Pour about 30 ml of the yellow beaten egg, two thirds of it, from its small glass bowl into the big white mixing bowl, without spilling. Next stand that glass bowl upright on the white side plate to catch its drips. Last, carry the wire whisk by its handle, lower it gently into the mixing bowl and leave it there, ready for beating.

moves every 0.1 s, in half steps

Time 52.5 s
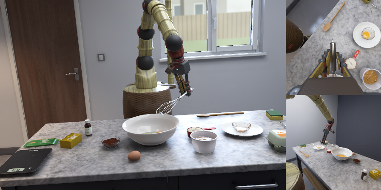C513 R552573577523594525568503427019e516454649

R392480468505478491500
R390484469505476489500
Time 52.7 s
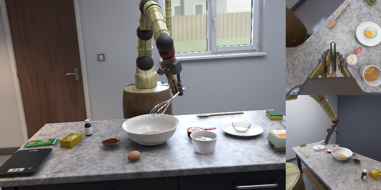C513 R541572574524593529574501432019e512455646

R395498470505478489500
R413532474505482491500
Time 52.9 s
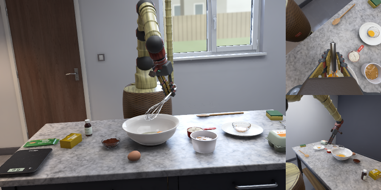C513 R531572570526591533579500438019e507458642

R438562482504488496500
R467566493502492498500
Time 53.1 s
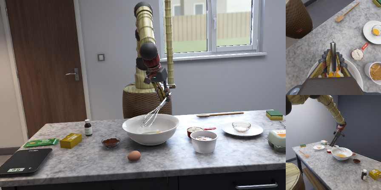C513 R525580568526590535581499441019e504462636

R488548499
R498522504
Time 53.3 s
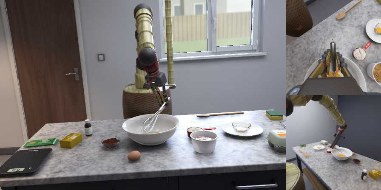C513 R525584568526590536582499442019e503465633

hold
hold
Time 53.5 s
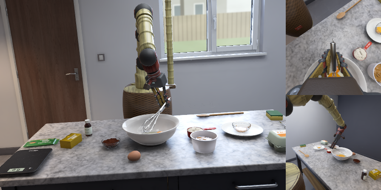C513 R525585568526590535582499442019e503465633

R498498502
hold
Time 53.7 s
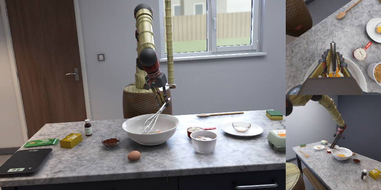C513 R525585568526590535582499442019e503465633

R498498500
hold
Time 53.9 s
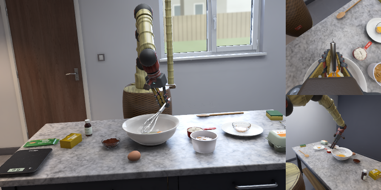C513 R525585568526590535582499442019e503466633

R498498500
hold
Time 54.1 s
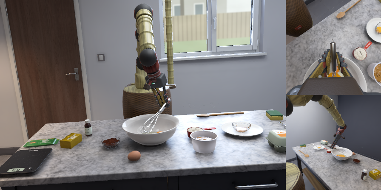C513 R525585568526590535582499442019e503466633

hold
hold
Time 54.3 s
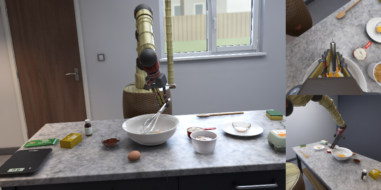C513 R525585568526590535582499442019e503466633

R498508504
R499522506500500502500
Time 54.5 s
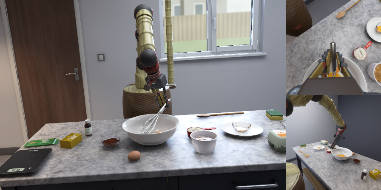C513 R525587568526590535582499442019e503466633

R499534506
R498534504
